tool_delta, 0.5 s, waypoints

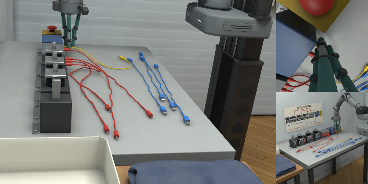R -244 440 1555, 1 100 0, -2 0 100, 18. Base. Camera 495, 4 37 93, 99 -10 0

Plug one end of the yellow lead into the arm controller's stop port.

R516497500500501500495
